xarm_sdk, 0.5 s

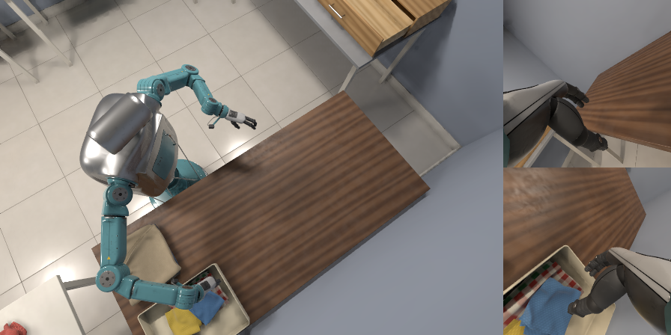R 448 -554 178, -11 -38 -92, 67 65 -34, 70, tips 15 5 125, 21 90 126, 4 90 126. L 488 243 189, 42 0 -91, -91 2 -42, 78, tips 15 -1 125, 21 -94 126, 4 -94 126. Base. Camera 616 -360 1487, -5 29 -96, 99 17 0
right.set_servo_cartesian([447.9, -554.1, 178.2, -159.5, 10.6, 138.1])
right.set_gripper_position(620)
right.move_thumb(14.9, 4.8, 124.9)
right.move_index(20.9, 90.0, 126.0)
right.move_middle(4.4, 89.7, 125.7)
left.set_servo_cartesian([487.8, 243.5, 188.9, -155.1, 0.2, -91.0])
left.set_gripper_position(694)
left.move_thumb(14.6, -0.5, 124.9)
left.move_index(21.3, -94.2, 125.7)
left.move_middle(3.9, -93.6, 125.6)
base.move(0.0, 0.0, 0.0)

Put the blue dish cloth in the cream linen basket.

right.set_servo_cartesian([436.8, -530.6, 224.6, -168.3, 8.4, 118.0])
right.set_gripper_position(850)
right.move_thumb(14.9, -10.3, 123.8)
right.move_index(20.9, 104.4, 124.9)
right.move_middle(4.4, 104.8, 125.7)
left.set_servo_cartesian([487.9, 243.5, 188.8, -155.1, 0.2, -90.9])
left.set_gripper_position(850)
left.move_thumb(15.6, 9.6, 123.8)
left.move_index(21.2, -104.3, 124.7)
left.move_middle(3.9, -103.8, 125.5)
base.move(0.1, 0.1, 0.0)
